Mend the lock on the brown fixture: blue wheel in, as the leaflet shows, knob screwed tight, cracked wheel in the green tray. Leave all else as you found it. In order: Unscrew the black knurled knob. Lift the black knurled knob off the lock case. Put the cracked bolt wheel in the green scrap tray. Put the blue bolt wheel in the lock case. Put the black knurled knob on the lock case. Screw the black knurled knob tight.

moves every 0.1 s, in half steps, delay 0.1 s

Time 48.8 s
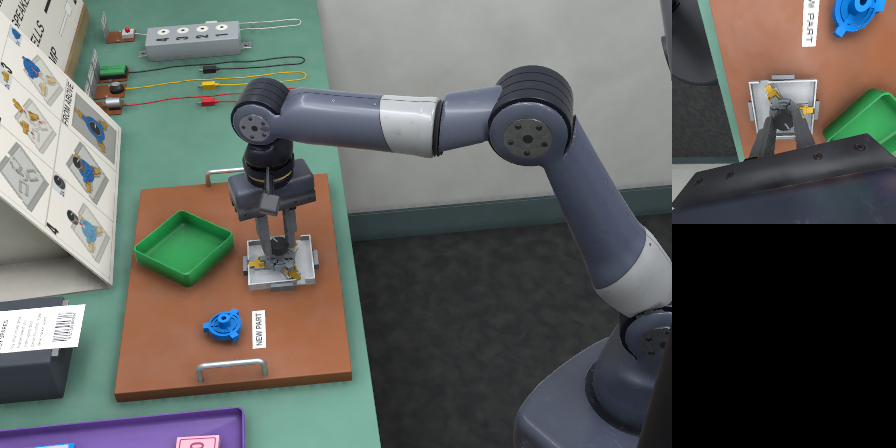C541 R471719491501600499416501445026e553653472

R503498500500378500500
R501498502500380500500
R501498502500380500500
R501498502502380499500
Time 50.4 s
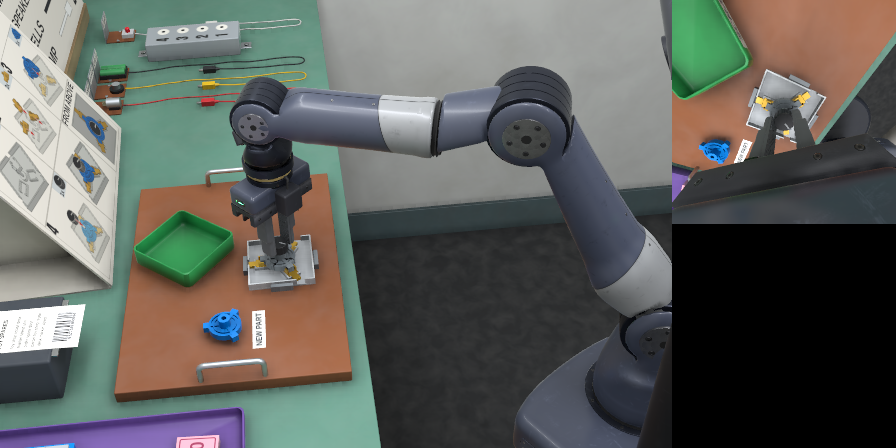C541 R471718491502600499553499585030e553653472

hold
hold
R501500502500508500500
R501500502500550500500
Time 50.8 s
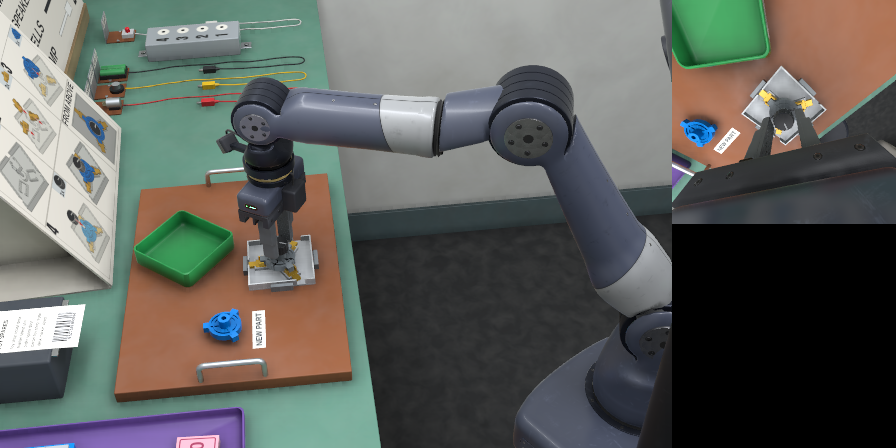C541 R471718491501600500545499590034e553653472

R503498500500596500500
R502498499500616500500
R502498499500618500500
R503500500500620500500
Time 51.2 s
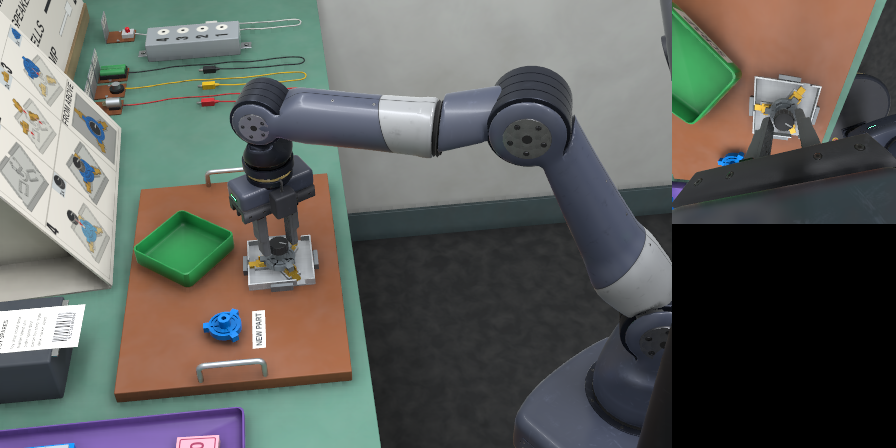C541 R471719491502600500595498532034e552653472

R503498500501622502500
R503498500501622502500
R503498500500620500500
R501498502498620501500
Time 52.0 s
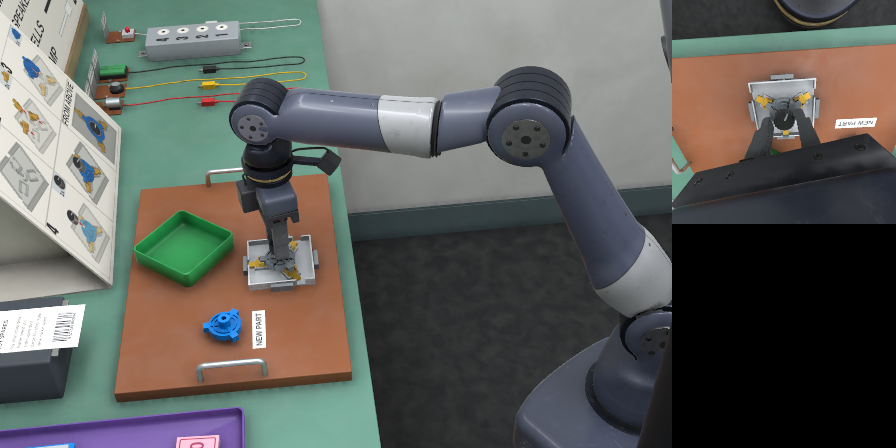C541 R471719491502600499509499400034e552653472

R503498500501620502500
R503498500500620500500
R503500500500620500500
R501500502500622500500
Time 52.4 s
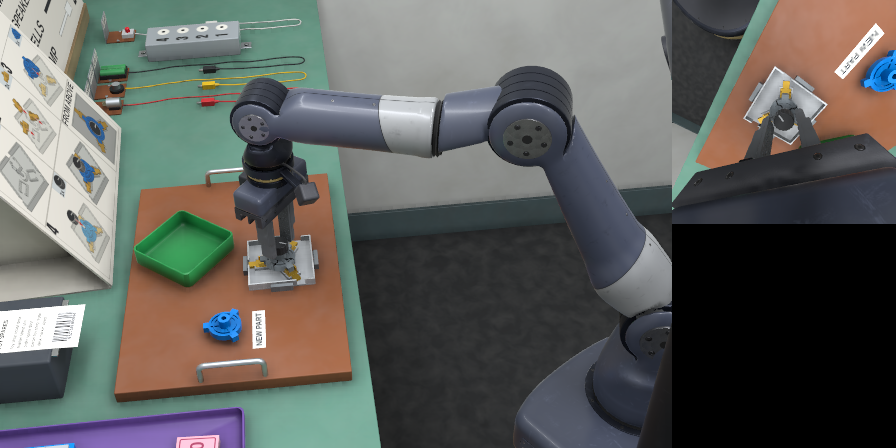C541 R471719491502600500428501431034e552653472

R503498500500620503500
R503498500501620502500
R503498500500620500500
R500500500500622500500
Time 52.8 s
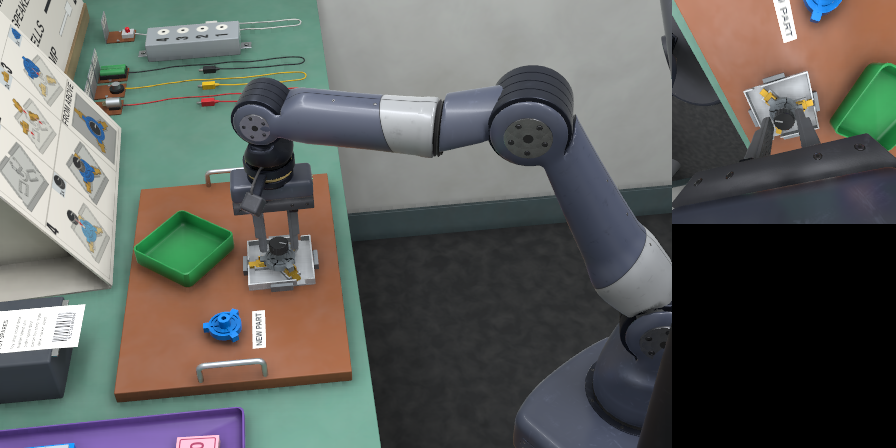C541 R471719491502600500401502514034e553653472

R501498502501620502500
R502498499501620502500
R503498500498620501500
R503500500498620501500
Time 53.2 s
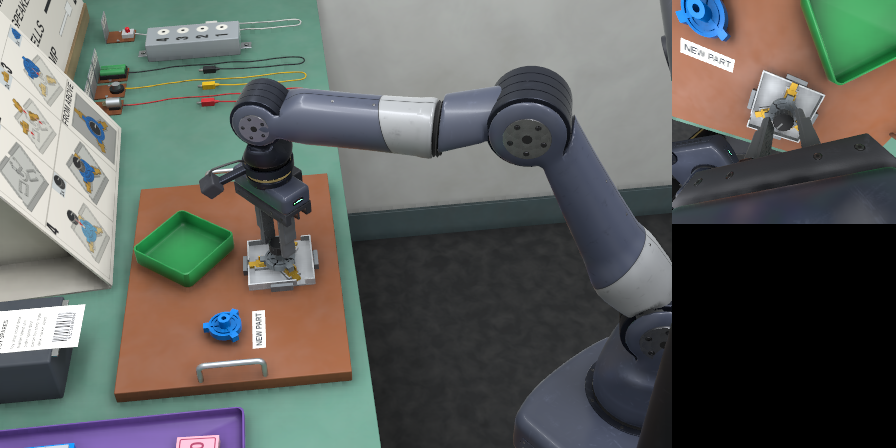C541 R471719491501600500449501586034e553653472

R503498500500610500482
R502498499500572500500
hold
R501498502501504502500
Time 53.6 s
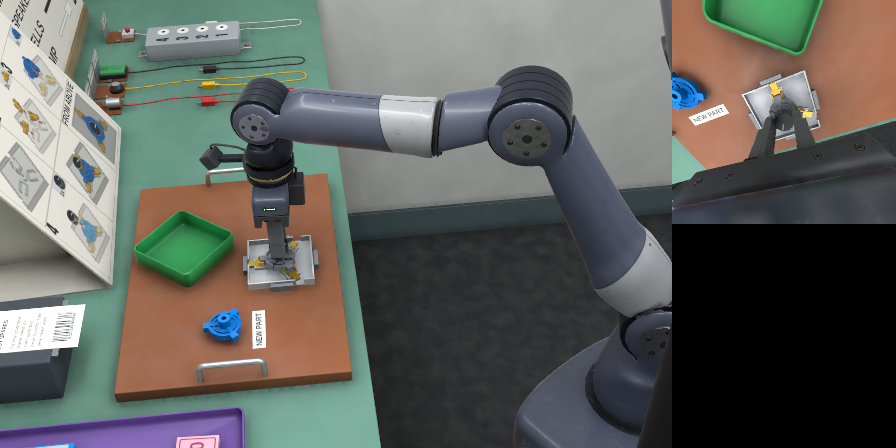C541 R471719491501600499500501600026e553653472

hold
hold
R501498502500450500500
R501498502500400500500
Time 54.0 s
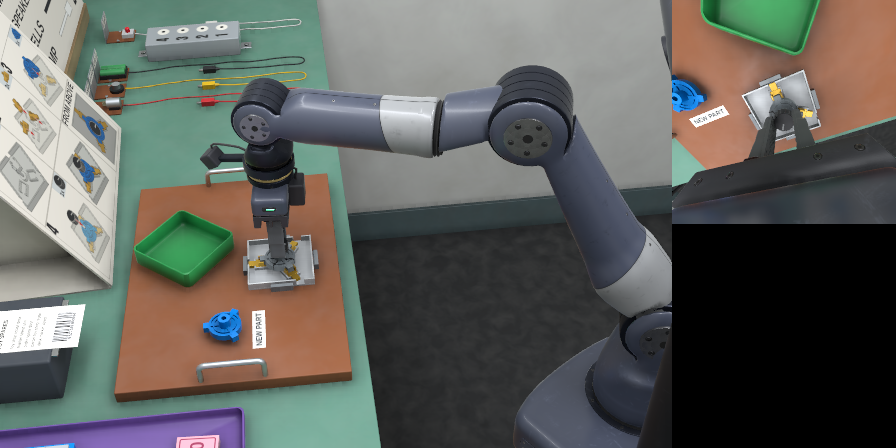C541 R471719491501600500486501599026e553653472

R501498502500382500500
R501498502500380500500
R501498502500378500500
R503498500500380500500
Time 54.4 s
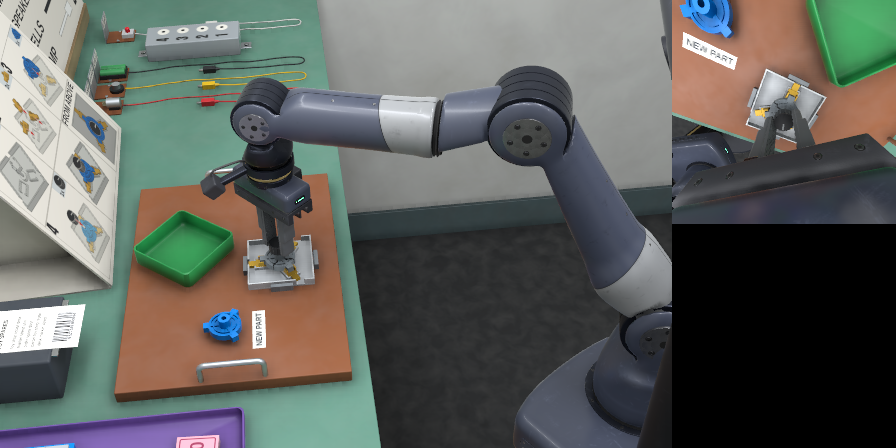C541 R471719491501600499414502552026e553653472

R503498500500378500500
R503498500500378500500
R501498502500380500500
R501498502500380500500
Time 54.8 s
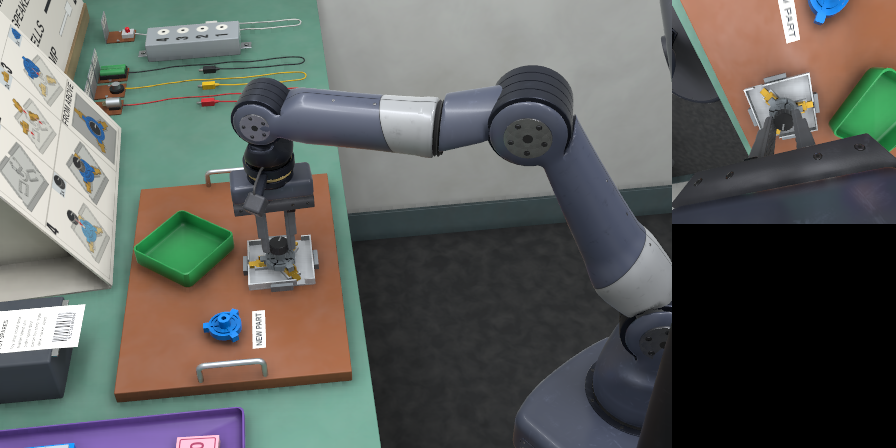C541 R471719491501600500403501476026e553653472

R503498500500378500500
R503498500500380500500
R501498502500382500500
R501498502500378500500
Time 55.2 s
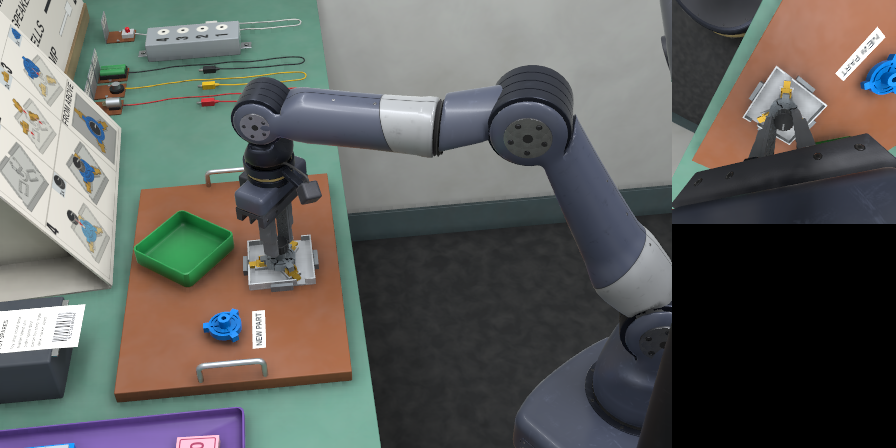C541 R471719491501600499469499405026e553653472

R501498502502380499500
R503498500502378499500
R503498500500380500500
R501498502500380500500
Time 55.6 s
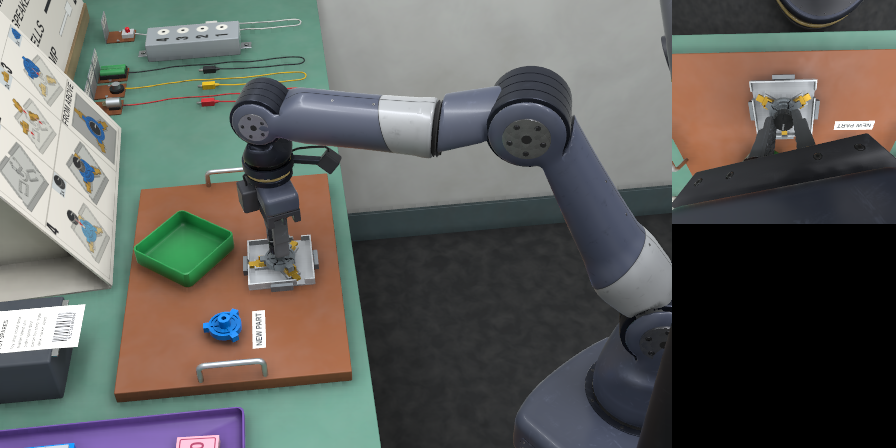C541 R471718491502600499555498416026e553653472

R501498502500378500500
R501498502501380502500
R501498502501378502500
R501498502500380500500
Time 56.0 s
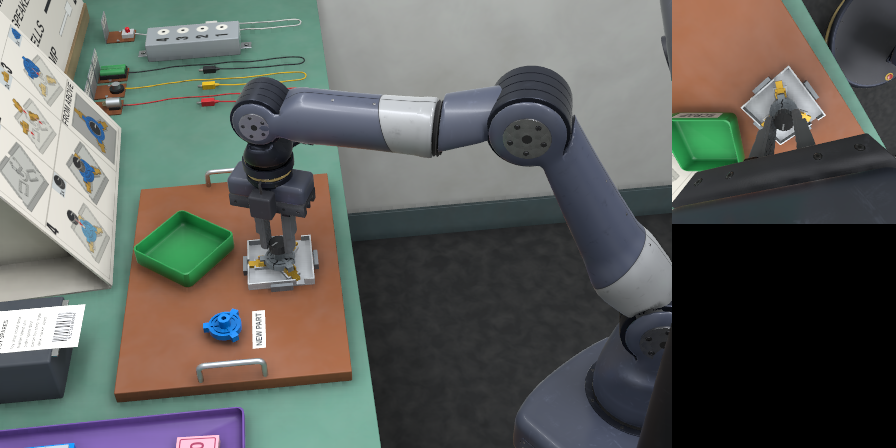C541 R471718491501600499600499492026e553653472

R501498502500380500500
R501498502501380502500
R501498502501378502500
R501498502500388500510
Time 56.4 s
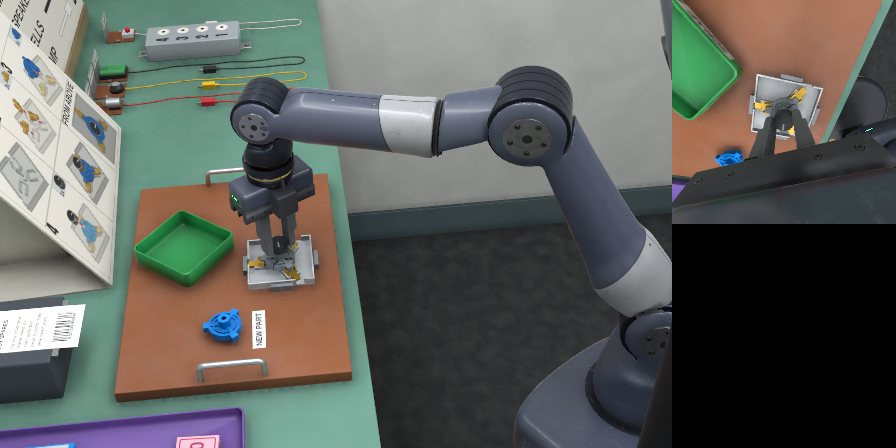C541 R471718491501600499569499573026e553653472

R501498502500430500508
R501498502501474502500
hold
hold
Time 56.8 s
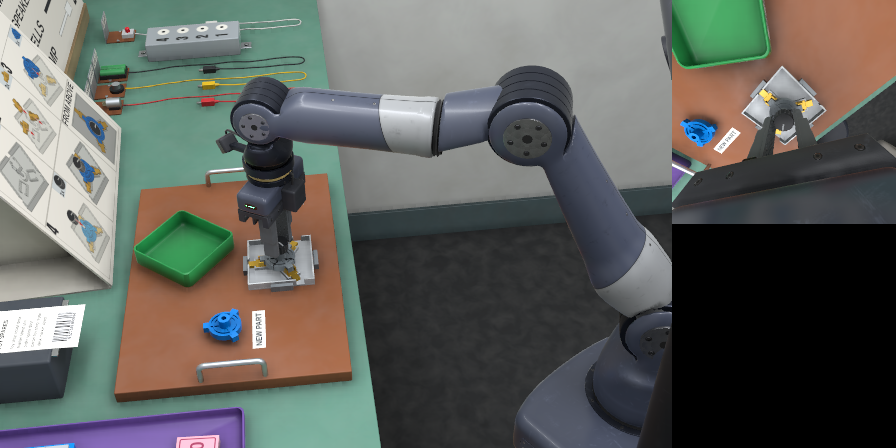C541 R471718491501600500542500591033e553653472

hold
R502500499500510500500
R503500500500550500500
R503498500500594500500
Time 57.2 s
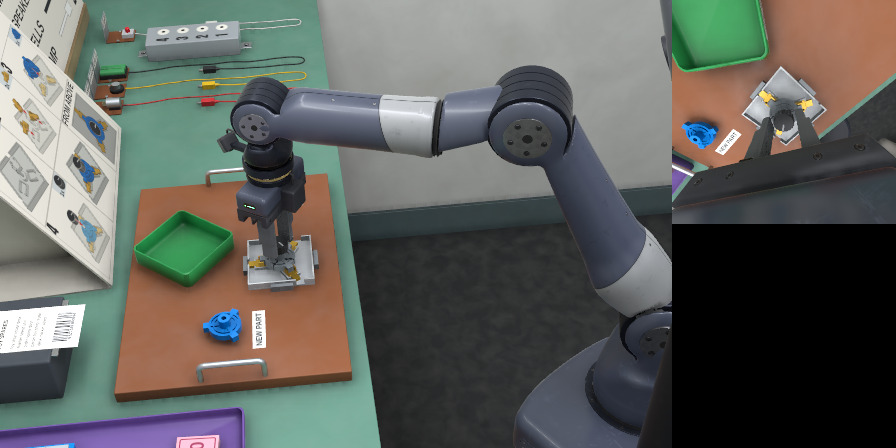C541 R471719491501600500556499583034e553653472

R503498500500616500500
R502498499500620500500
R503498500500620500500
R503498500500620500500
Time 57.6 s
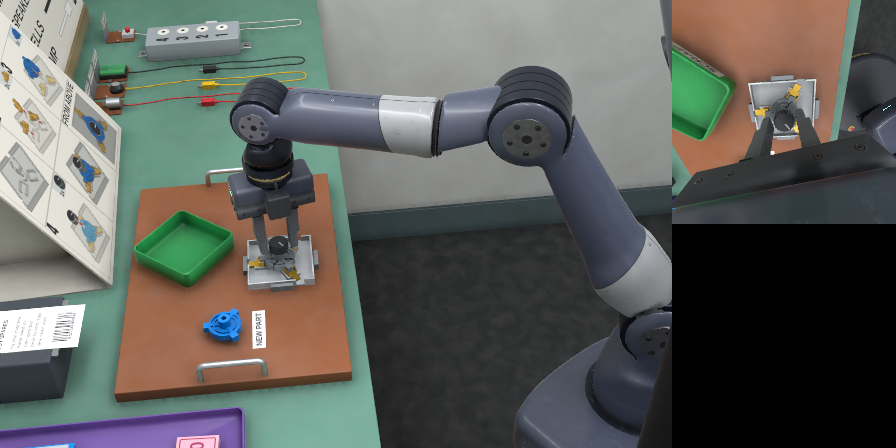C541 R471718491502600500599498510034e553653472

R503498500500622500500
R502498499501620502500
R501498502501620502500
R503498500500622500500
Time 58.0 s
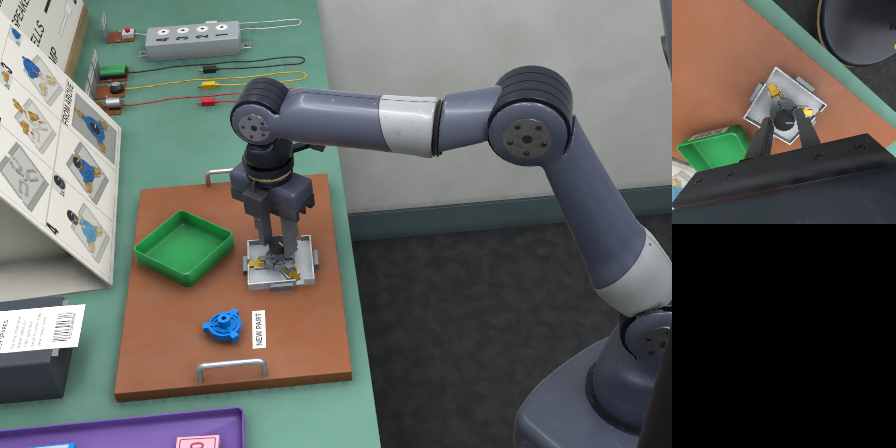C541 R471718491501600500569499428034e553653472

R503500500500620500500
R502498499500620500500
R501498502500620500500
R501498502500618500500
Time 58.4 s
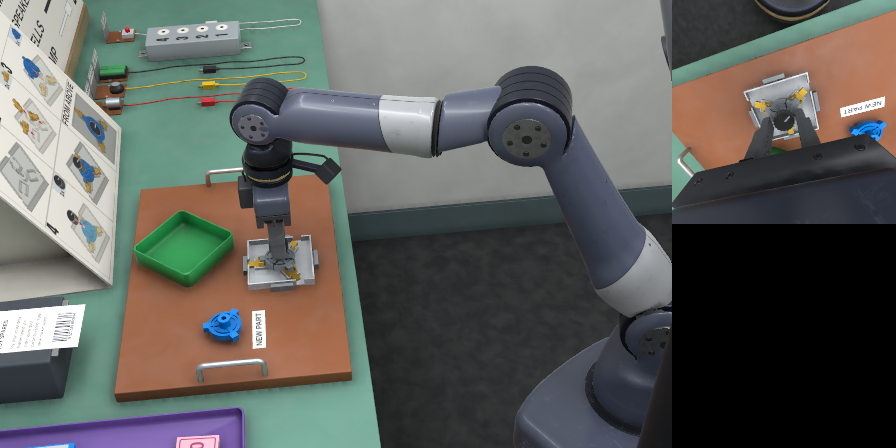C541 R471718491502600500497500400034e553653472

R503498500501618502500
R502498499501622502500
R503498500500620503500
R503500500498620501500
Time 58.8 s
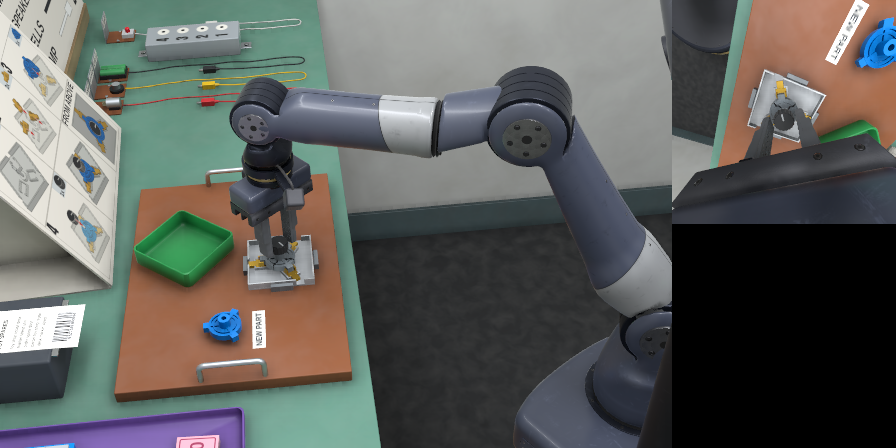C541 R471718491501600500414501449034e553653472

R503498500500620500500
R500500500500620500500
R502498499501622502500
R503498500501620502500
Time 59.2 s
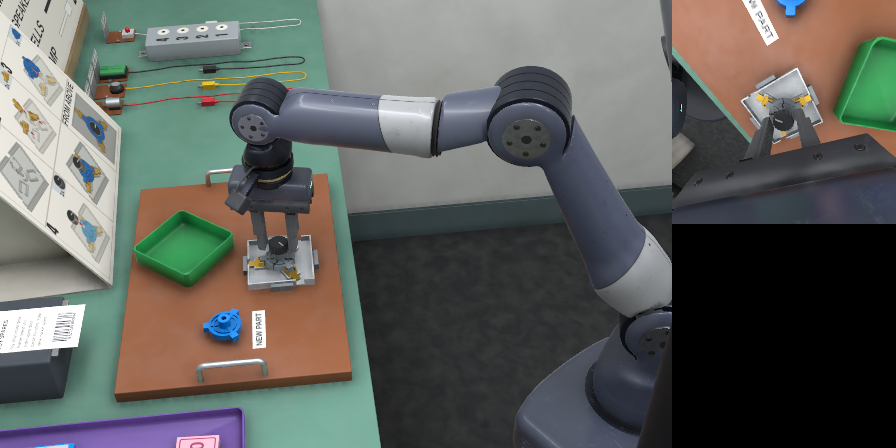C541 R471719491502600500403502524034e552653472

R503498500500620500500
R501498502498620501500
R501498502501620502500
R503498500500612500482
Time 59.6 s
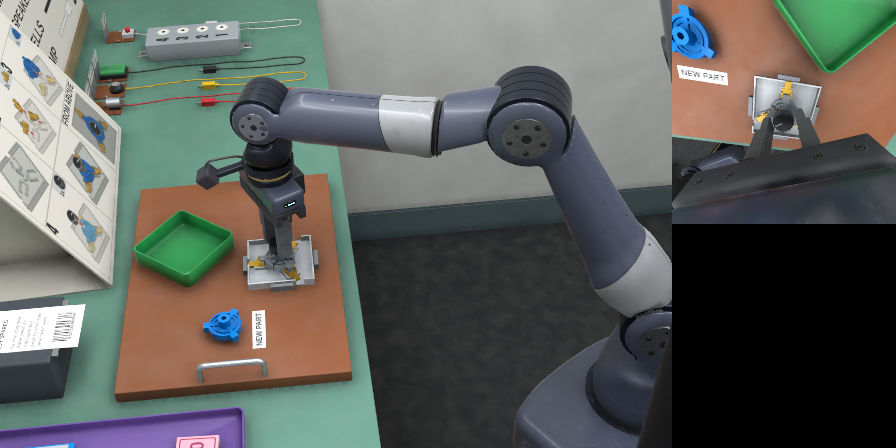C541 R471718491501600500469501595034e553653472

R502498499500572500500
R503498500
R503498500501504502500
hold
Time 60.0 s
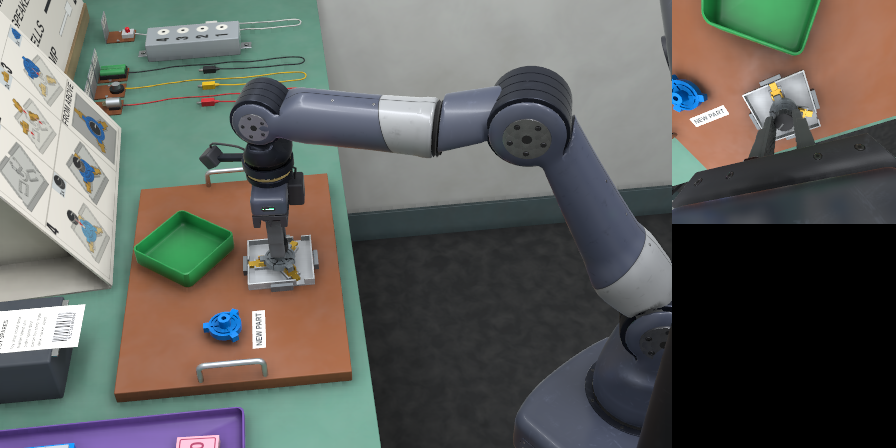C541 R471718491501600500500500600026e553653472

hold
R501498502500458500500
R501498502500416500500
R501498502500400500500
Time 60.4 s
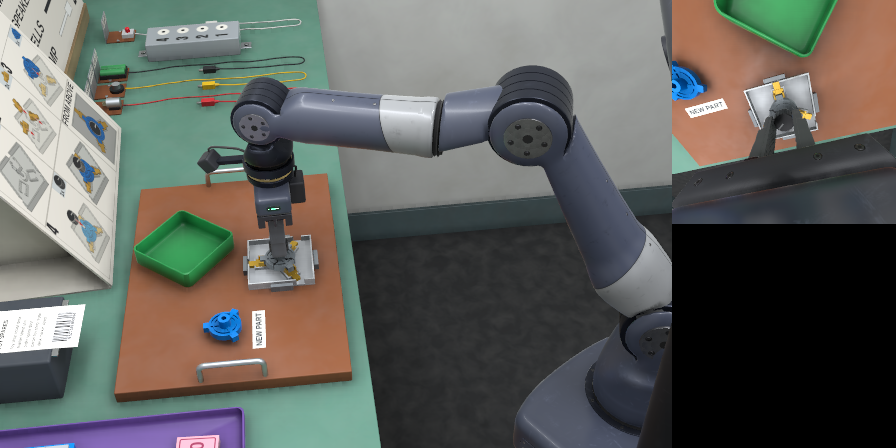C541 R471718491501600500480501598026e553653472

R501498502500398500500
R501498502500398500500
R501498502500398500500
R501498502500400500500
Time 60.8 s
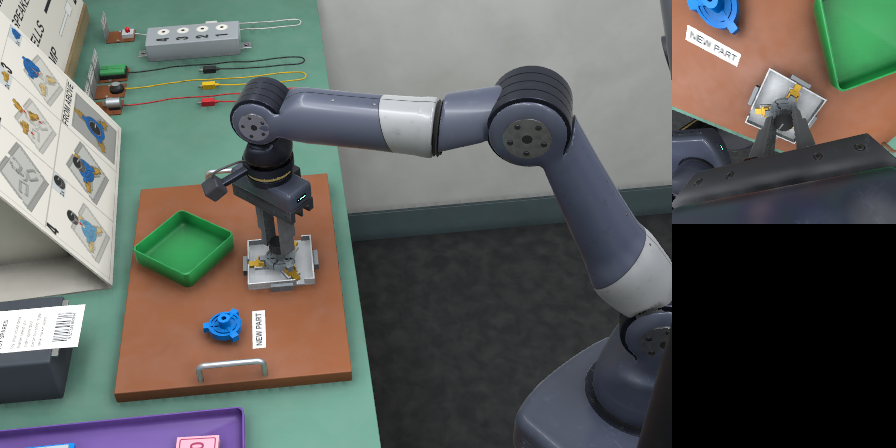C541 R471718491502600500413502549026e553653472

R503498500500398500500
R503498500500398500500
R501498502500398500500
R501498502500398500500
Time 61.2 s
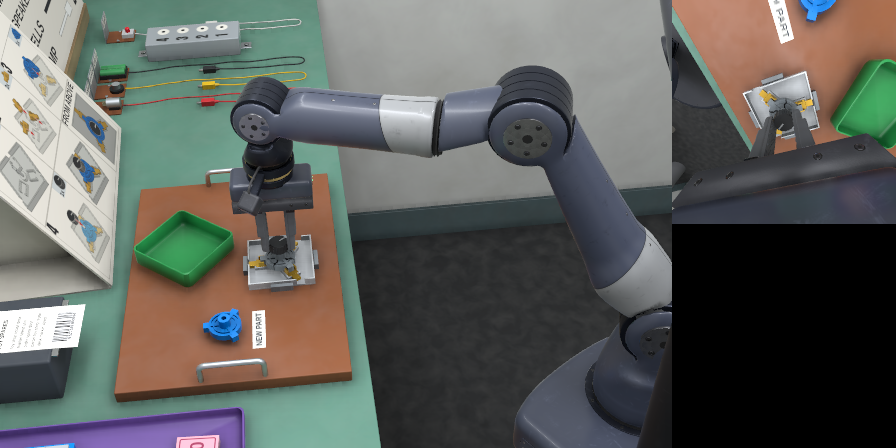C541 R471718491501600499403501475026e553653472

R501498502500400500500
R501498502500398500500
R503498500500398500500
R503498500500398500500
